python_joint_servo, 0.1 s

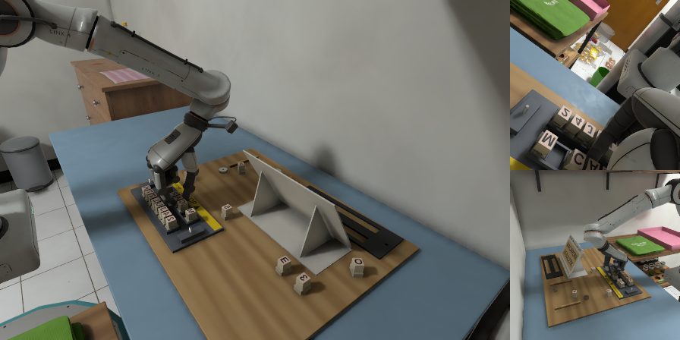R joints 12 34 87 -47 118 130, 516 -150 49, 0 0 -100, -100 1 0, 7, tips 21 46 176, 23 84 178, 9 63 90, -15 60 80, -31 60 72. Torso joints 424. Base. Camera 295 -806 511, 51 71 -49, 81 -58 0
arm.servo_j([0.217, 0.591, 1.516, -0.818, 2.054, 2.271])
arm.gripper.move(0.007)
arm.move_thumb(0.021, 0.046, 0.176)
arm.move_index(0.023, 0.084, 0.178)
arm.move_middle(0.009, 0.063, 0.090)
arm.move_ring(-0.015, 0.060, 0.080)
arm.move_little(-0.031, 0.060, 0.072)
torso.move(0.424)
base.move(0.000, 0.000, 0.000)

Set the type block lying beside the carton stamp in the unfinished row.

arm.servo_j([0.217, 0.591, 1.517, -0.817, 2.053, 2.272])
arm.gripper.move(0.008)
arm.move_index(0.023, 0.086, 0.178)
arm.move_ring(-0.015, 0.061, 0.080)
arm.move_little(-0.030, 0.059, 0.073)
